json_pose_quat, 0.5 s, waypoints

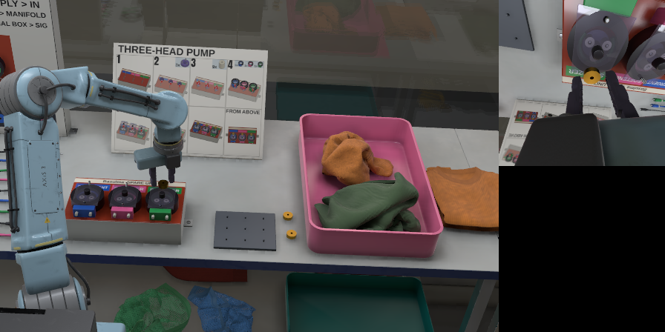R 490 -175 128, 0 0 -100, -39 92 0, 32. Camera -809 -322 1177, 79 -3 -61, 1 -100 5
{"arm": {"position": [0.490, -0.175, 0.128], "rotation": [0.001, 0.197, -0.980, 0.000], "gripper": 0.032}}

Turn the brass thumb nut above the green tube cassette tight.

{"arm": {"position": [0.499, -0.161, 0.128], "rotation": [0.001, 0.692, -0.722, 0.002]}}
